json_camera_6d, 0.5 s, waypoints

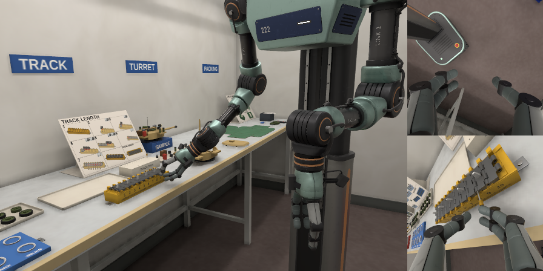R -160 161 1188, -76 64 14, 56 51 65, 13, tips 0 -16 145, 12 14 146, -12 14 146. L 228 212 638, 6 97 22, -6 22 -97, 62, tips 0 40 146, 12 -39 147, -12 -39 147. Base. Camera 441, -3 -98 -20
{"right": {"position": [-0.160, 0.161, 1.188], "rotation": [-0.344, -0.573, 0.743, 0.556, 0.514, 0.654], "gripper": 0.013, "thumb": [0.000, -0.016, 0.145], "index": [0.012, 0.014, 0.146], "middle": [-0.012, 0.014, 0.146]}, "left": {"position": [0.228, 0.212, 0.638], "rotation": [0.997, -0.045, -0.067, -0.056, 0.221, -0.974], "gripper": 0.062, "thumb": [0.000, 0.040, 0.146], "index": [0.012, -0.039, 0.147], "middle": [-0.012, -0.039, 0.147]}, "base": [0.000, 0.000, 0.000]}

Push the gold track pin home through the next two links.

{"right": {"position": [-0.183, 0.159, 1.202], "rotation": [-0.345, -0.579, 0.738, 0.550, 0.512, 0.659], "gripper": 0.014, "thumb": [0.000, -0.015, 0.145], "index": [0.012, 0.016, 0.147], "middle": [-0.012, 0.015, 0.147]}, "left": {"position": [0.227, 0.211, 0.639], "rotation": [0.997, -0.047, -0.067, -0.056, 0.220, -0.974], "gripper": 0.061, "thumb": [0.000, 0.040, 0.146], "index": [0.012, -0.038, 0.147], "middle": [-0.012, -0.038, 0.147]}, "base": [0.000, 0.000, 0.000]}
